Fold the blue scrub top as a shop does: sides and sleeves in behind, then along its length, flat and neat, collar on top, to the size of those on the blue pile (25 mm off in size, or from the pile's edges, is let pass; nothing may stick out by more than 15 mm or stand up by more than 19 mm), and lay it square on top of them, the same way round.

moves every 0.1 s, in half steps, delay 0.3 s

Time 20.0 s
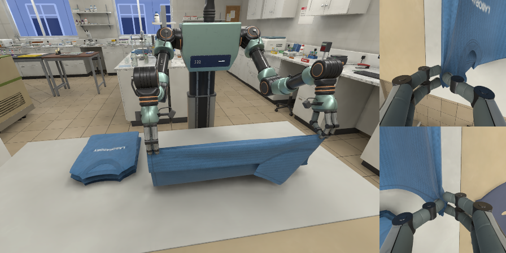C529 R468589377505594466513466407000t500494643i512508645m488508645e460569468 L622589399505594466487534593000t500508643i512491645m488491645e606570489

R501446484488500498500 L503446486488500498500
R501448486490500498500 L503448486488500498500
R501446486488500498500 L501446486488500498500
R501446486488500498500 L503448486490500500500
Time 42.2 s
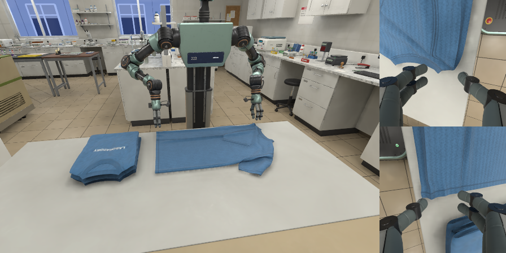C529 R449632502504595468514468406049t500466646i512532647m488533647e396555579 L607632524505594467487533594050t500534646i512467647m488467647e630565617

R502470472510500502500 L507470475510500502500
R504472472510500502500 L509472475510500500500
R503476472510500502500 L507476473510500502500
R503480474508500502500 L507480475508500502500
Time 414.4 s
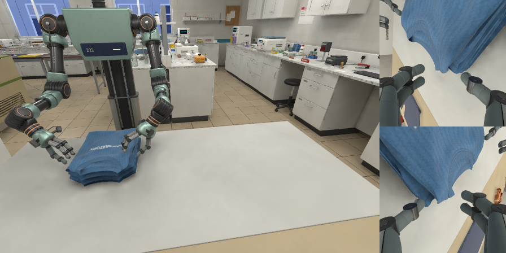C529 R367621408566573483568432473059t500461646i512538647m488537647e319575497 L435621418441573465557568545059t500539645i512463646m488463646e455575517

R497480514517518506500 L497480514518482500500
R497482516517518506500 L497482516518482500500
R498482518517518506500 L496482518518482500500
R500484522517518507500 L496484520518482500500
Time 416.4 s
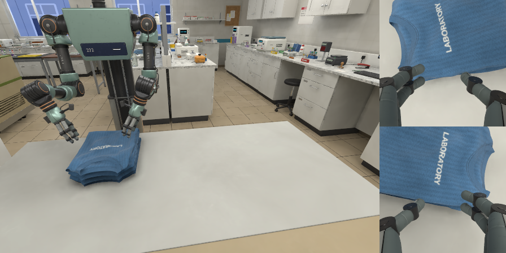C529 R365610435541591499537482409059t500461646i512538647m488537647e331578511 L427610443462592488510517598059t500539645i512463646m488462646e438578526

R502500523508506502500 L491500523508492500500
R500500518506504501500 L493500517506496501500
R500500512504504501500 L496500509504498501500
L499498506
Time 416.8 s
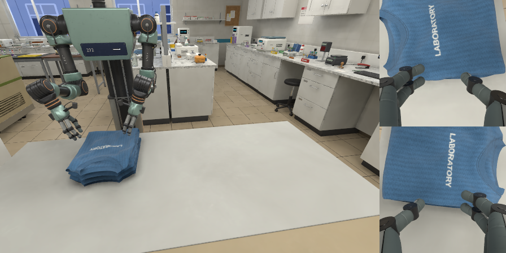C529 R365611441538592502529490405059t500461646i512538647m488537647e334579516 L425610450463592492501509600059t500539645i512463646m488462646e433578529

hold
hold
hold
R501500496 L501502494
R503504486 L501504486
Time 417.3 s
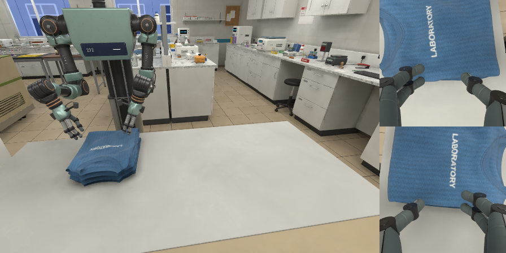C529 R365611443538592504527493404059t500461646i512538647m488537647e334579517 L424610451463593494500507600059t500539645i512463646m488462646e432578530

R505508475 L503508474
R507512465 L505512466
R508514459 L504516458
R510516459 L504516458
R511516457 L503516456
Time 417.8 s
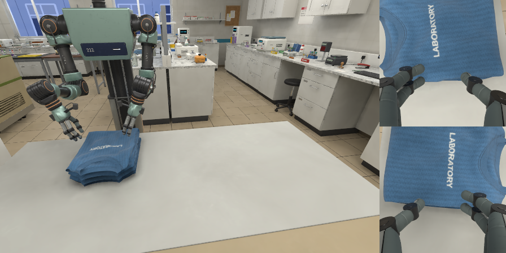C529 R366612440538592504527493404059t500461646i512538647m488537647e334578514 L424612449462593494500506600059t500539645i512463646m488462646e433578528

R511516457 L505516456
R509516457 L505516456
R509516457 L505516456
R508514459 L504514458
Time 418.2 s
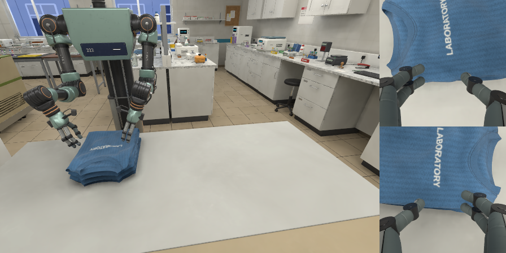C529 R368616432538592504527493404059t500461646i512538647m488537647e335577507 L425615440463593494500506600059t500539645i512463646m488462646e435577520

R507512463 L504512462
R506510473 L504510472
R506508483 L502508482
R504510493 L502510492
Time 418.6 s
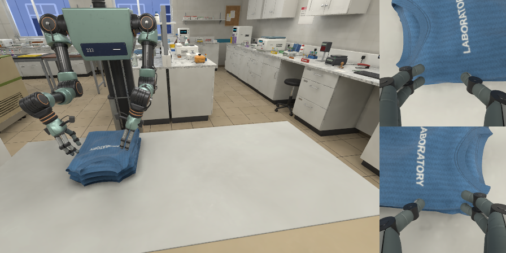C529 R370619422538592504528493404059t500461646i512538647m488537647e335574498 L426619430462592494500506600059t500539645i512463646m488462646e438574512

R500514498 L500516500
R500524502 L500524502
R499530504 L500530502
R500534502 L500532502
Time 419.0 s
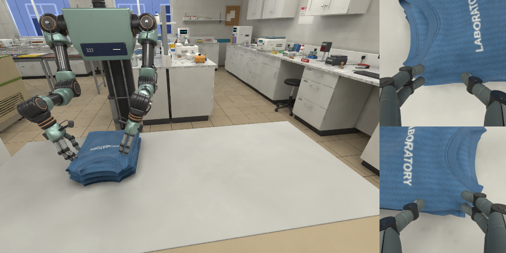C529 R371622418538592504527493404059t500461646i512538647m488537647e335573494 L427621425462593494500506600059t500539645i512463646m488462646e439572508

R500534502 L500532502
R500528502 L500528502
R500520502 L500522502
R497512504 L500512502t500501500
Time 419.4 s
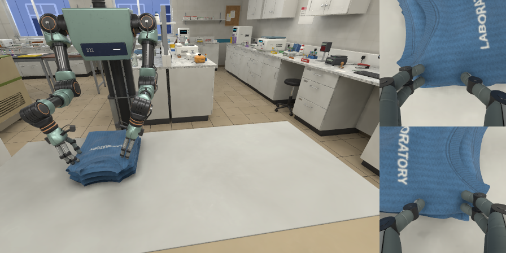C529 R371628418538592504527493404059t500461646i512538647m488537647e335573494 L427627425462593494500506600059t500539645i512463646m488462646e439572508

Rm500501500
Rt500499500
R500508500 L500506502t500502501
R500498502t500498500 L500496502
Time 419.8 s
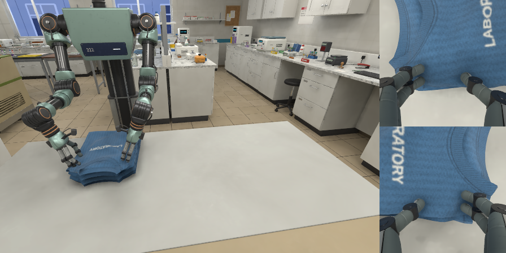C529 R371631418538592504527492404059t500462645i512538647m488538647e335572493 L427631426462592494500507600059t500538645i512463646m488462646e440572508

R499486504 L499486504
R498472510 L498472508t500502501m500499501
R497462516t500499501 L499460516m500499500
R495462524 L499460524
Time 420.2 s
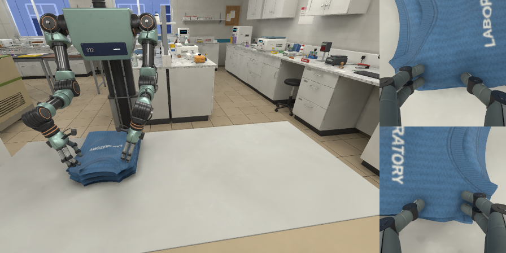C529 R371631417538592504527493404060t500461645i512538647m488538646e335572493 L427631425462593494500506600059t500538645i512463646m488462646e440572507

R494470527t500501500 L498470530t500499500
R493482535 L497482534
R493490537 L496492538t500499499
R493498533 L497498534
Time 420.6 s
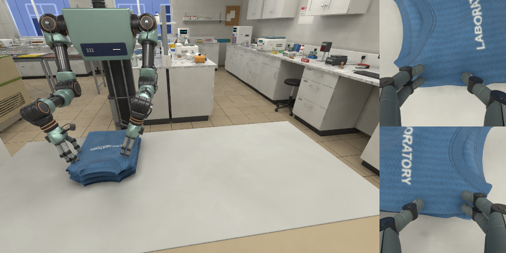C529 R370625420538593504527493404061t500460646i512538647m488538647e335574496 L427625428463593494500507600061t500540646i512463646m488462647e439573511

R494502527 L498502528
R497510516 L499508516
R498514508 L500514508
R500520502 L500520502
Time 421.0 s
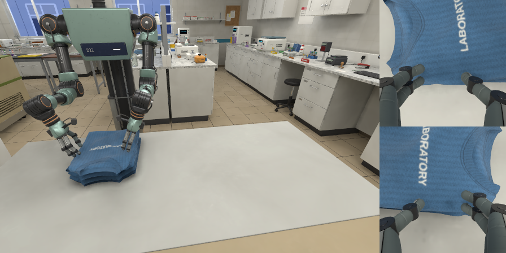C529 R369623426538592504527493404060t500461645i512538647m488538647e334576503 L426622435463593494500507600060t500539645i512463646m488461646e437576517

R500524500 L500526500
R500528500 L500528502m500501500
R500526502 L502526502
R500522502 L500522502
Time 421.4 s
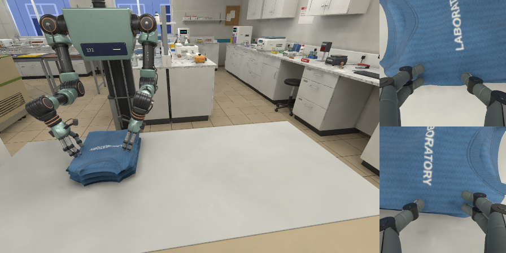C529 R368626428538592504527493404060t500461645i512538647m488538647e334577505 L426625437463593494500507600060t500539645i512463646m488461646e437576519

R500516502 L500516502
L500510502
R500510502
Lt500500501
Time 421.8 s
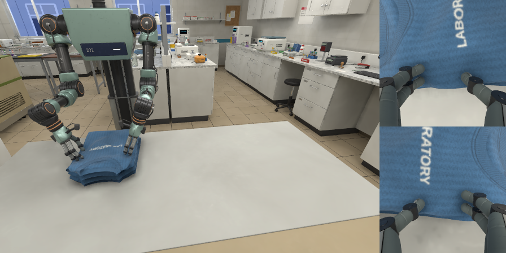C529 R368631428538592504527493404060t500461645i512538647m488538647e334577505 L426631436462592494500507600060t500539645i512463646m488462646e438576519

R500508502t500499501
R499500504 L502498502
R499488504m500499501 L501486504
R498472508 L498472508m500500501
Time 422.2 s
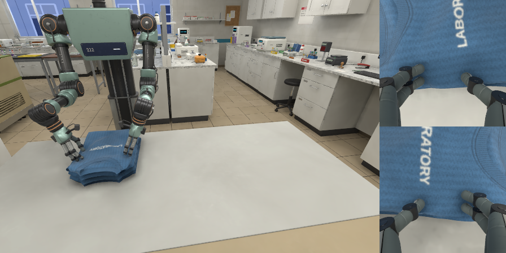C529 R368631428538592504527493404060t500461645i512538647m488538646e334576504 L426631436462592494500507600060t500539645i512462646m488462646e438576519

R497456514 L498456512
R498450522 L496450520
R496456528 L496454528
R496464532 L495464534
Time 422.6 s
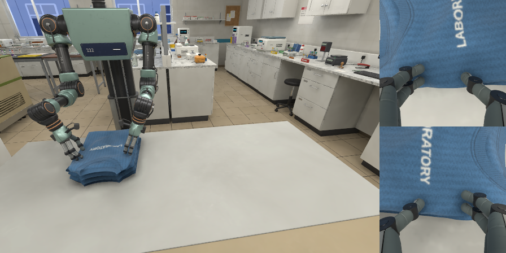C529 R368629428538593504527493404060t500461646i512538647m488538647e334577505 L426629437463593494500506600060t500539646i512462646m488462647e438576519

R495470536 L494470538m500500499
R496476542 L493476544
R495480546 L493480545
R494486542 L494486542
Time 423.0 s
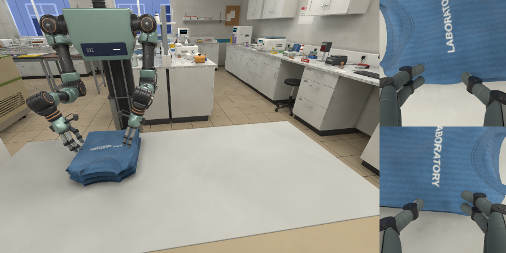C529 R367620433538593503527492404060t500460646i512538647m488538647e334578509 L425620441463593494500507600060t500539646i512462646m488462647e436577523

R496492532 L494492531
R498498518 L497498516
hold
hold
